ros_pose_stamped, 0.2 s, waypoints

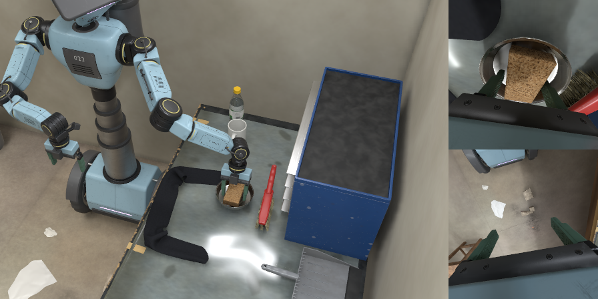R 448 82 168, 0 0 -100, 0 100 0, 110. L 296 689 32, 29 0 -96, -1 100 0, 75. Camera 1439 1000 1569, -65 -20 -73, -30 96 0
right_pose: {position: {x: 0.4476, y: 0.0822, z: 0.1679}, orientation: {x: 0.000, y: -1.000, z: 0.000, w: 0.000}}
right_gripper: {position: 0.1100}
left_pose: {position: {x: 0.2960, y: 0.6894, z: 0.0319}, orientation: {x: -0.003, y: 0.989, z: 0.002, w: 0.146}}
left_gripper: {position: 0.0751}

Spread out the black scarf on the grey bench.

right_pose: {position: {x: 0.4475, y: 0.0822, z: 0.1679}, orientation: {x: 0.000, y: -1.000, z: 0.000, w: 0.000}}
left_pose: {position: {x: 0.2919, y: 0.6884, z: 0.0559}, orientation: {x: -0.003, y: 0.989, z: 0.003, w: 0.146}}
left_gripper: {position: 0.0721}
